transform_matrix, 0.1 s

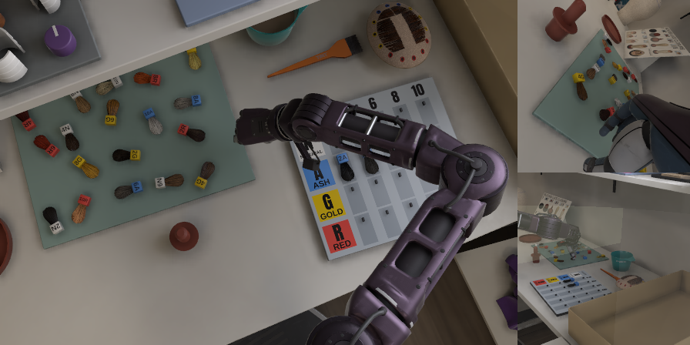R 460 -263 75, 24 -10 -97, 42 91 1, 19, tips 13 17 105, 12 61 106, 6 37 62, -9 34 55, -18 33 49. Base. Camera 177 -104 1130, 20 -12 -97, -52 -85 0
matrix: -0.875 0.418 0.244 0.460 0.407 0.908 -0.097 -0.263 -0.262 0.014 -0.965 0.075; gripper: 0.019; thumb: 0.013 0.017 0.105; index: 0.012 0.061 0.106; middle: 0.006 0.037 0.062; ring: -0.009 0.034 0.055; little: -0.018 0.033 0.049
base: 0.000 0.000 0.000

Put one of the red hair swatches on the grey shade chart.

matrix: -0.842 0.492 0.222 0.490 0.480 0.870 -0.109 -0.212 -0.247 0.015 -0.969 0.076; gripper: 0.018; thumb: 0.013 0.018 0.104
